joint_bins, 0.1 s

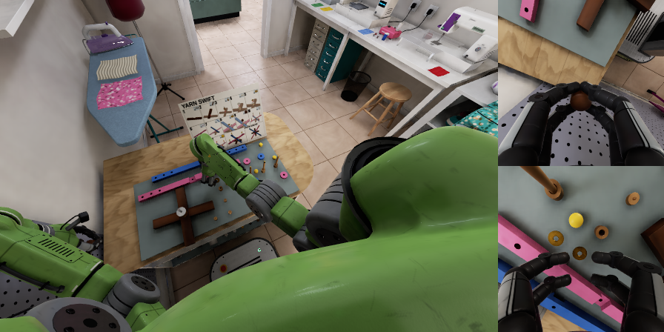R joints -21 -4 63 35 142 115 30, 506 -29 47, 0 0 -100, -69 72 0, 28, tips 18 -22 131, 18 22 130, -18 21 130, -18 -22 130. L joints 38 -34 88 64 105 165 90, 357 414 193, 0 0 -100, -92 -39 0, 0, tips 19 5 146, 18 -8 145, -18 -13 147, -18 12 146. Torso joints 665. Base. Camera 94 -27 786, 47 -21 -86, -42 -91 0

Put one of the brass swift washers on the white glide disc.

128 127 131 126 129 126 100 57 128 128 128 128 128 128 128 128 128 128 128 128 128 128 128 128 128 128 128 0 128 128 128 128 128 128 128 128 128 128 128 128 128 128 128 128
